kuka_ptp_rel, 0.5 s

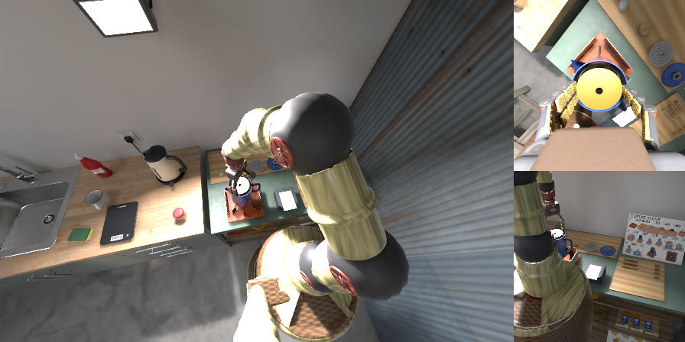R joints -30 2 40 105 0 35 -25, 422 230 1122, -1 0 -100, 81 -58 -1, 92. Torso joints 424. Base. Camera 44 188 1899, 50 -6 -87, -11 -99 0

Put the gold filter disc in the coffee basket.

PTP_REL {A1 0.09, A2 -0.11, A3 -0.01, A4 0.11, A5 0.00, A6 0.02, A7 -0.09}
GRIP(88.9)
